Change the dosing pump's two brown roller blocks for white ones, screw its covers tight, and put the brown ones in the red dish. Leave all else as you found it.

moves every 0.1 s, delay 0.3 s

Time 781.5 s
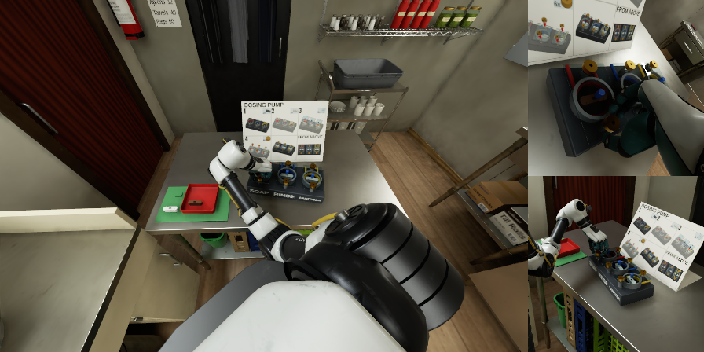C551 R495648366499600500585500553032t515523624i524571625m506570625r490540566l479539559e509630288 E460550

Rt500501500m500499500
Rt500499500i500496500m500495500
Rt500499500i500496500m500495500
Rm500495500
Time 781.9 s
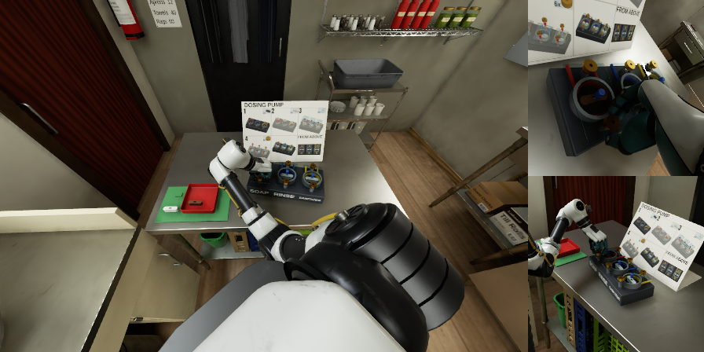C551 R495648366500600500585500553024t515527624i524567625m506566625r490540566l479539559e509630288 E460550

Ri500495500m500500499
Rt501508498i499497499m500495498r500500499
Rt501517496i499493498m500491497r500500497l500500497
Rm500491497
R499498499501493500500t501517495i499492497m499490496r500500497l501500497
R500499499500472500500t501517495r500500497l501501497
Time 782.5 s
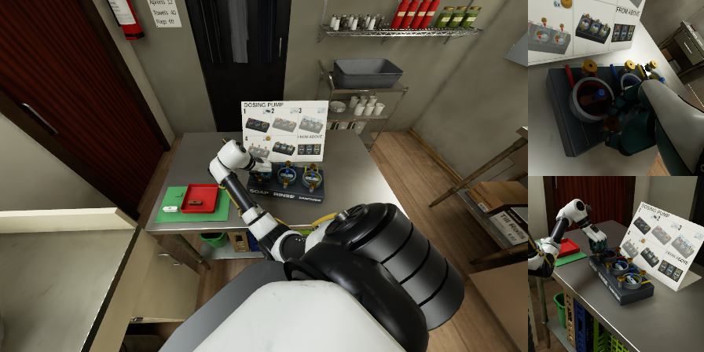C551 R495648366500600500585500553022t515527624i524563626m506564625r490540566l479539559e509630288 E460550

R500499499500453500500r500500497
R500498499501443500500t501517495i499492498m500490496r500500497l500500498
R500498499501442500500t501520493i498490497m500488495r500500497l500500498
R500499499501442500500t501523492i498489497l500500498
